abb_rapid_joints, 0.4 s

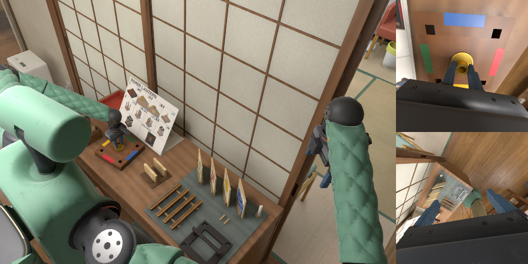R joints 111 74 -83 111 -74 113 -97, 618 -480 680, 0 0 -100, -67 -75 0, 110. L joints 68 78 -106 114 68 -59 -47, 540 507 72, 0 0 -100, -100 0 0, 27. Torso joints 850. Camera -52 -600 1392, 53 46 -71, 69 -73 4
T_ROB_R: MoveAbsJ [110.5,74.0,-82.5,111.3,-73.9,112.7,-97.3], vmax, fine, tool0;
T_ROB_R: g_MoveTo 110.0;
T_ROB_L: MoveAbsJ [67.8,78.1,-105.5,113.9,67.9,-58.6,-47.2], vmax, fine, tool0;
T_ROB_L: g_MoveTo 26.6;
Set_torso [849.5];

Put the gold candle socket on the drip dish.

T_ROB_R: MoveAbsJ [110.6,73.9,-82.5,111.2,-73.8,112.8,-97.3], vmax, fine, tool0;
T_ROB_L: MoveAbsJ [71.5,77.8,-109.6,113.8,68.2,-57.7,-96.6], vmax, fine, tool0;
T_ROB_L: g_MoveTo 0.2;
Set_torso [848.2];
